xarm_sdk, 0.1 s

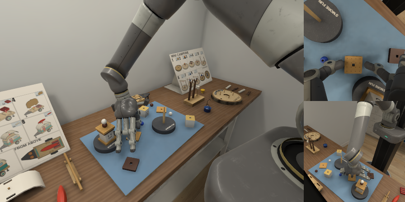R 550 153 840, -20 -17 -96, -79 62 5, 54, tips 0 -40 163, 30 125 157, 0 37 164, -30 125 157. Base. Camera 48 324 1297, 78 -39 -49, -45 -89 0
arm.set_servo_cartesian([550.3, 153.1, 839.8, 176.8, -15.0, -127.2])
arm.set_gripper_position(302)
arm.move_thumb(0.0, -39.9, 162.6)
arm.move_index(30.3, 124.9, 156.8)
arm.move_middle(0.0, 37.4, 164.3)
arm.move_ring(-30.3, 124.6, 157.1)
base.move(0.0, 0.0, 0.0)

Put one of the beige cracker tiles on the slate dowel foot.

arm.set_servo_cartesian([550.8, 153.4, 826.0, 176.8, -15.0, -127.2])
arm.set_gripper_position(284)
arm.move_thumb(0.0, -37.4, 161.1)
arm.move_index(30.3, 123.8, 157.4)
arm.move_middle(0.0, 34.9, 162.8)
arm.move_ring(-30.3, 124.8, 157.1)
base.move(-0.2, 0.0, 0.0)
